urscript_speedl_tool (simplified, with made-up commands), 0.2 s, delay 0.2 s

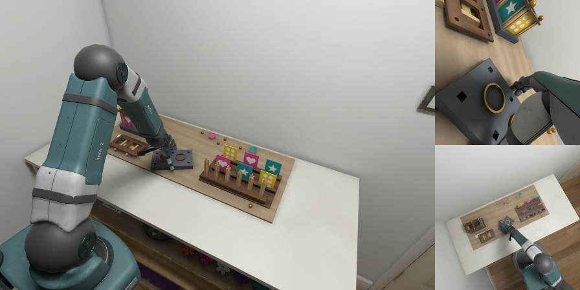R -165 696 783, 25 97 3, -12 0 99, 96, tips 15 -20 119, 21 113 120, 4 114 122. Base. Camera 724, 3 62 79, 100 -4 0

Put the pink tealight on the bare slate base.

speedl(in_tool([-0.016, 0.002, -0.060, 0.00, 0.00, 0.00]), a=5)
rq_move(0)
set_thumb([0.000, 0.000, 0.000])
set_index([0.000, 0.000, 0.000])
set_middle([0.000, 0.000, 0.000])
set_base([0.000, 0.000, 0.00])
